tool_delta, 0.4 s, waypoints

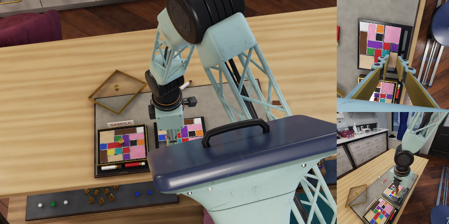R -101 1434 926, 0 100 0, 9 0 -100, 25. Base. Camera 2301, -7 80 59, 100 8 0

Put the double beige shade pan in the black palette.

R499500510500500502497 B500500500
